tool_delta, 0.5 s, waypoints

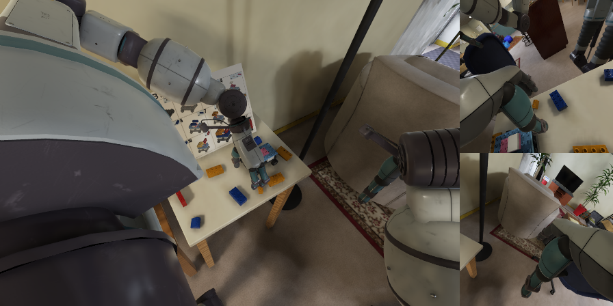R 382 457 246, 0 100 0, 85 0 52, 119, tips 21 -14 152, 30 130 154, 6 130 155. L 57 615 369, 0 100 0, -61 0 79, 81, tips 22 -7 153, 30 -109 155, 6 -108 154. Base. Head 58 53. Camera 1457, 0 80 60, 100 0 0

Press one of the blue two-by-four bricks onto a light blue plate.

R500500500500500500500i500500500m500500500 L549476550500499495494t500497500i500502500m500503500 B500500500
